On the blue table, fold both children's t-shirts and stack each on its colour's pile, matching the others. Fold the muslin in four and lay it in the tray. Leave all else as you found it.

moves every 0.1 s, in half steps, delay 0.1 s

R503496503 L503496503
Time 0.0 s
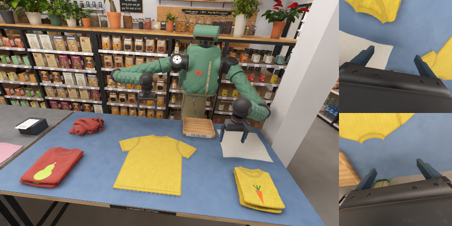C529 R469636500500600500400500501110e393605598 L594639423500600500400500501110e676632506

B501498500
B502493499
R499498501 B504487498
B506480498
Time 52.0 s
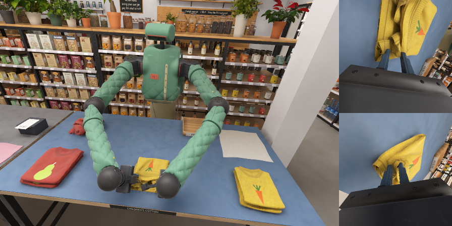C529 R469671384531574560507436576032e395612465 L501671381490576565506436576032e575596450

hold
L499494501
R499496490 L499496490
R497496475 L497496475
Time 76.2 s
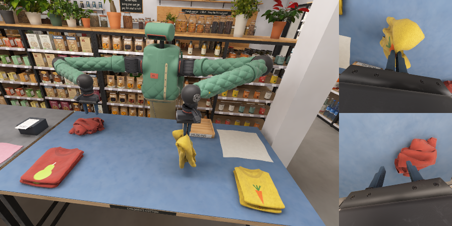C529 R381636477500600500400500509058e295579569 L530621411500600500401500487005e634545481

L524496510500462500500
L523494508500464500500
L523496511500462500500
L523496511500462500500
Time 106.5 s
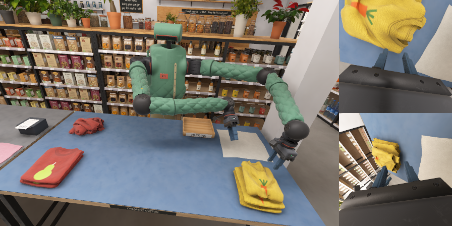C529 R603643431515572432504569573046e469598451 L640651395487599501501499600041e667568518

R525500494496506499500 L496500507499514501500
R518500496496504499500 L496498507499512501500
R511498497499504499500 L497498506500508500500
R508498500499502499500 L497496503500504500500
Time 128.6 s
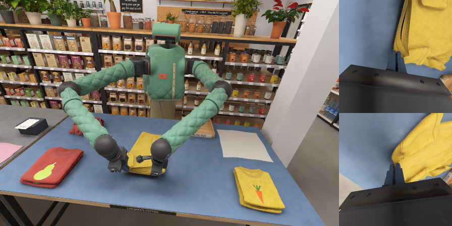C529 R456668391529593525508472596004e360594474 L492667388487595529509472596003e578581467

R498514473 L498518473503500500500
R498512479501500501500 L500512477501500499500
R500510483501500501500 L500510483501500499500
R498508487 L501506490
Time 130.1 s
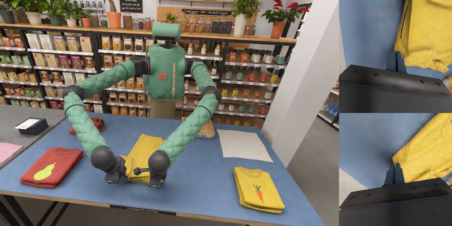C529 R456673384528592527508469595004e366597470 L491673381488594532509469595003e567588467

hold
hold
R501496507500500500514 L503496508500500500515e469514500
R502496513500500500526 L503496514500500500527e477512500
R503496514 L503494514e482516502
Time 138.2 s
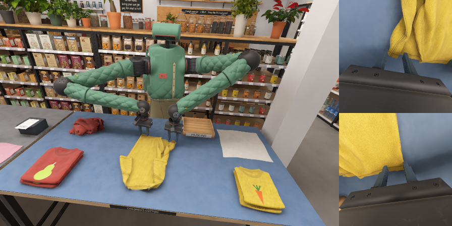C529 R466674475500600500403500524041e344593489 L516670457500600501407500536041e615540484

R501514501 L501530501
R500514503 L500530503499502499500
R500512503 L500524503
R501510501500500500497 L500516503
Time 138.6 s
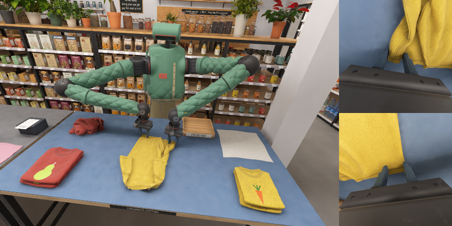C529 R466678475500600500403500524041e344595489 L516677457500600500408500539041e615547481

R501504501500500500509 L501506501
hold
hold
hold
L503504503500500500500
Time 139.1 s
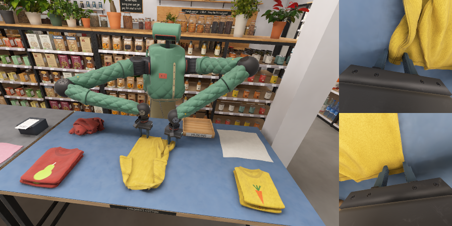C529 R466678475501600500403501524040e344595489 L516678457500600500408500539041e615548481

hold
R501504501499500501500
hold
hold
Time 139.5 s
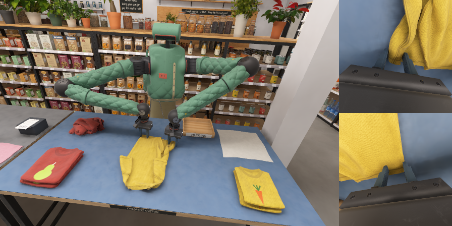C529 R466678475501600500403501524040e344595489 L516678457499600500408499539041e615548481

R504504501500500500493 L500504503501500499493
R507504501500500500490 L499504504501500499486
R507504501500500503490 L497504506
R507504501500500503490 L499504504499500499492
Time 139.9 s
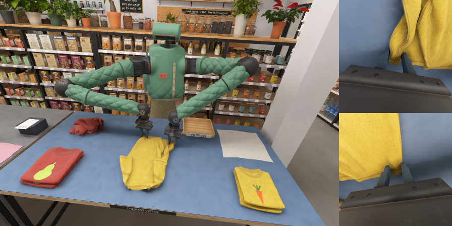C529 R466678475501600500403501524025e345595488 L515678457499600501408499539027e615548481

R508504500500500500500 L496504504
R508504500500500500493 L496504504499500499493
R508504500 L496504504
R508504500500500500494 L497504506500500500494
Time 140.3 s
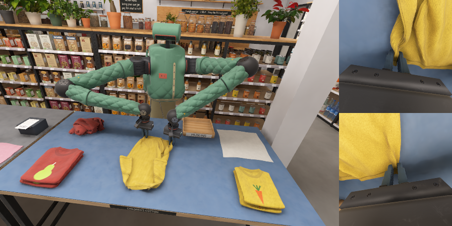C529 R468678475500600500403500524012e346595487 L514678458500600500408500539012e614548481

R513504498500500500494 L494504506500500500494e487506493
R514504500 L493504507
hold
hold
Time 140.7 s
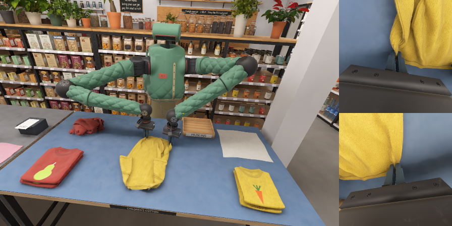C529 R470678474500600500403500524005e348596485 L513678458500600499408500539005e612547480

hold
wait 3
R501498501 L501496504501498501500
R499490499500500497500 L504488504503496503500
R494472494501500493500 L509472503504492504500
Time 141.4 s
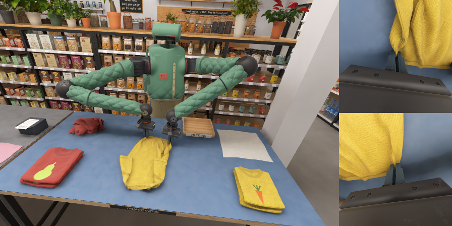C529 R470677474501600500403501524004e347596486 L513677458499600501407499538005e613547481

R489454492501498490500 L510456501506490508500
R486446489500498489500e471470527 L510444501507488510500e535492518
R487442487500498489500 L510442501507486510500
R487440485500498489500 L507442499507484510500
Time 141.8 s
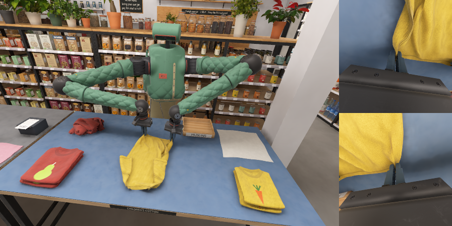C529 R467667471509600501403508523004e340590492 L515666458493600505405492529005e621544485

R487442485503498489500 L504442496509486508500
R489442483503498491500 L503442494506488506500e520490514
R489444483503496497500 L501442493503492503500e507484510
R487442482501494499500 L501442493504494501500e506484508
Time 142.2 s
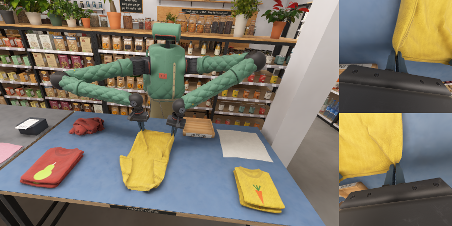C529 R464654467515599503403514521004e335585498 L515654457488599508403486520005e627540490

R490442482503494500500 L500442492503494500500
R491442480503494500500 L500442492503494500500
R491442480503494500500 L501442490503494500500
R490440479503494500500 L501442487503494500500e496484504
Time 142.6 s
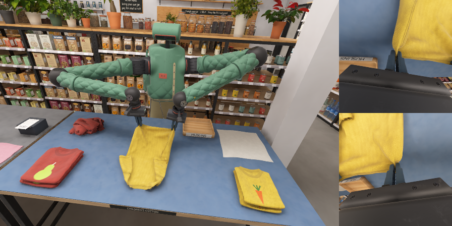C529 R461644463515599505403514518004e334581499 L515643454487599510402486516005e628536492

R491442480503496500500 L498444487503494500500e492482503
R493446479503496500500e504480493 L497444486501496499500e493494499
R496452482501496499500 L497452489501496499500e493492499
R498466487500496500500 L501468493503496500500e490494496
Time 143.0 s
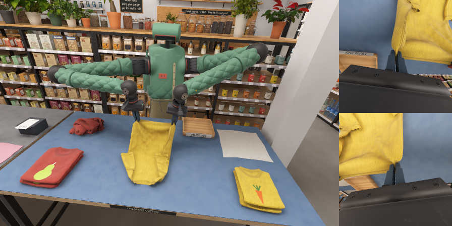C529 R459631457516598508402514514004e334576499 L514631451488599511402486511005e628530494

R499478493 L501478496
L501488499
R501496501501500501500
hold
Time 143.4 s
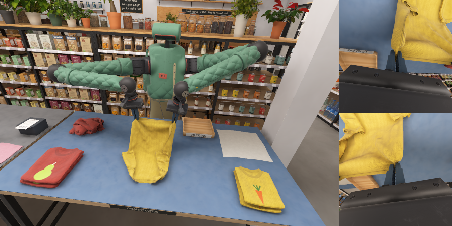C529 R459629456515599508402514513004e334575499 L514628450487598512402486510005e628529495

hold
hold
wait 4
R500490497 L501490499
R500482492497500500500 L500482492
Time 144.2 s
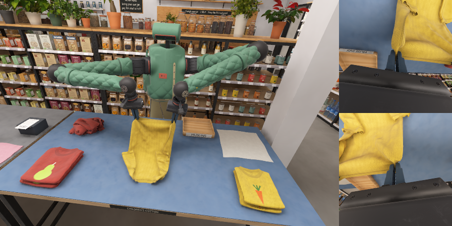C529 R459628456515599509402514513004e334575498 L514628450487598512402486511005e628528495

R497468480 L500470480497498500500
R496458470497498500500 L498458470494498500500
R495446459494498500500 L498446462494498500500e484490496
R494438452494498500500 L497440458494500500500e480488494
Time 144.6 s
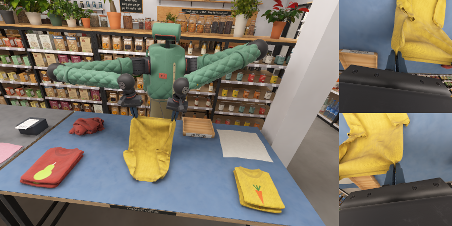C529 R458620449515599506402514512004e335572498 L513620443487599509401486510005e627526496

R493434451496498501500 L495436453494500500500e479488493
R494434449493500501500 L495436451496498501500e477490492
R494436449493500501500 L495436451496498501500e477490492
R493436451494498500500 L495436453493498501500e476492490
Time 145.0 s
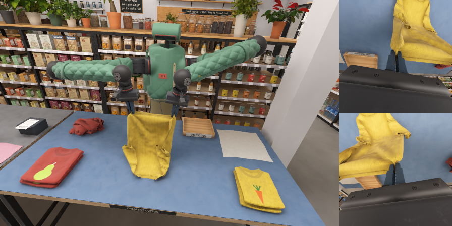C529 R456607437514599502402514511004e337568495 L512606432486599506401486509005e623521496

R494434449494498500500 L495434451e473494487
R494436449493498501500 L497436449494498500500e470494488
R494436446492500503500 L495436448490498501500e470492488
R494436446489500503500 L494438449487500502500e470492488
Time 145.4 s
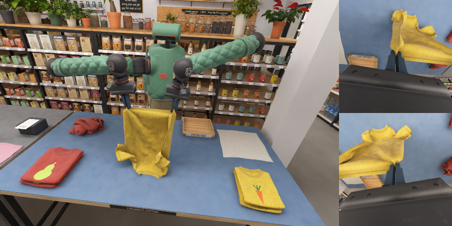C529 R454593425514599498401514509004e341563491 L511593420486599501401486509005e619517496

R493436448486500503500 L495438448486500500500e470494488
R494438446484500502500 L495438445484500502500e467494488
R495438445484500502500 L494438446484500502500e467494488
R494438443484500502500 L494436446484500502500e466494486
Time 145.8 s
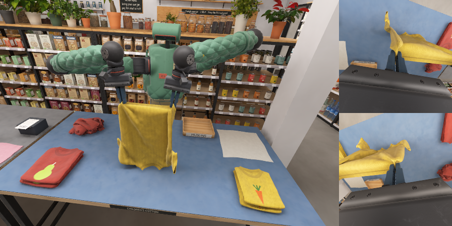C529 R452580413513598488401514507004e345558488 L509580408485598490402486511005e614513495

R492438445484500502500 L495438445484500502500e465498485
R494438446484500502500 L494440443484500502500e463500483
R495444451484500502500 L494446449484500502500e462502482
R497454460487500502500 L497454460487498502500e467502485
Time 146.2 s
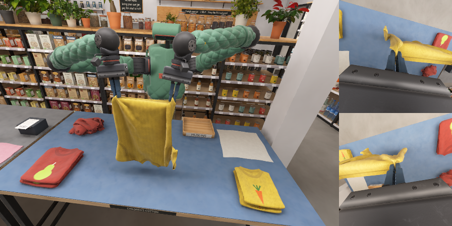C529 R451568400512597477401514506004e348553486 L507568395484597480402486513005e609510495

R498466476492500503500 L497466475492498500500
R500476486494500500500 L500478486494500500500
R500488494 L501490496
hold
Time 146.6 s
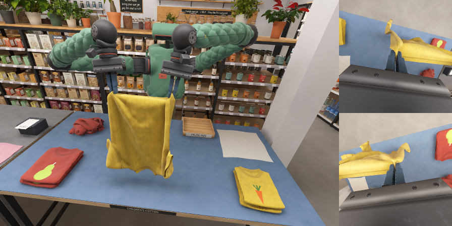C529 R450563396512596473401514505004e350552485 L507563391484596476402487513005e607509494

R503496503499500501500
hold
hold
hold
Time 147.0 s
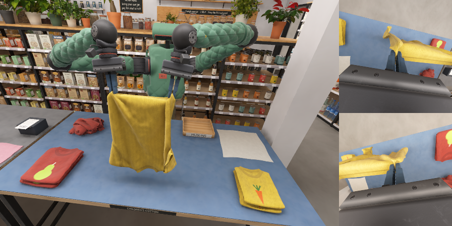C529 R450563396511596473401513505004e350552485 L507563391484596476402487513005e607509494

R501496504
hold
hold
hold
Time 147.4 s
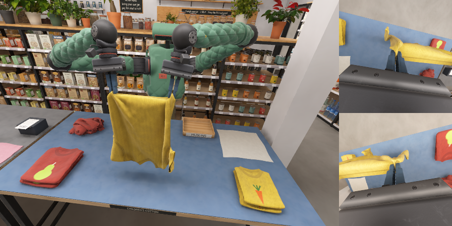C529 R450563396512596473401513505004e350552485 L507563391484596476402487513005e607509494

hold
hold
hold
hold
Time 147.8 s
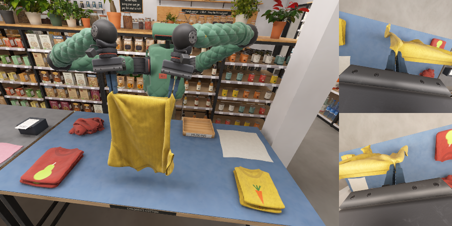C529 R450563396512596473401513505004e350552485 L507563391484596476402487513005e607509494

hold
hold
hold
hold
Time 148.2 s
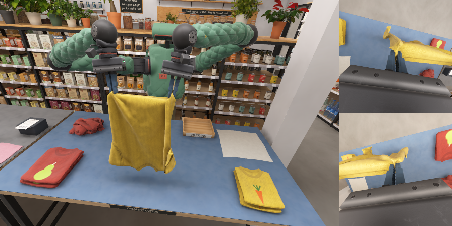C529 R450563396512596473401513505004e350552485 L507563391484596476402487513005e607509494

hold
hold
hold
hold
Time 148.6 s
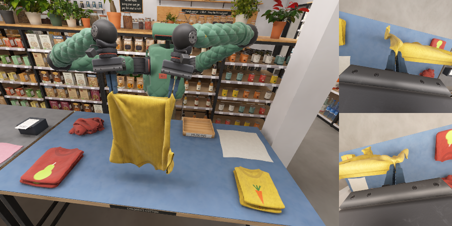C529 R450563396512596473401513505004e350552485 L507563391484596476402487513005e607509494

hold
hold
hold
hold
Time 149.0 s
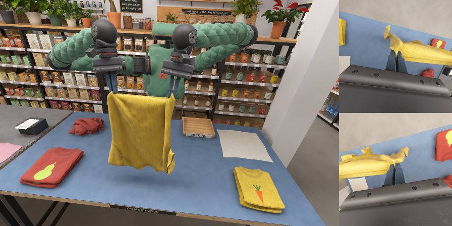C529 R450563396512596473401513505004e350552485 L507563391484596476402487513005e607509494

hold
hold
hold
hold
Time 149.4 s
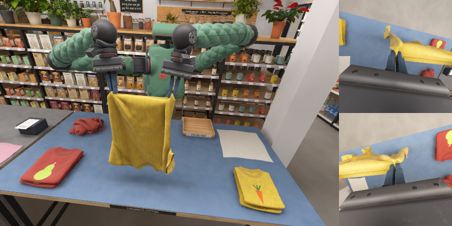C529 R450563396512596473401513505004e350552485 L507563391484596476402487513005e607509494

hold
hold
hold
hold
hold
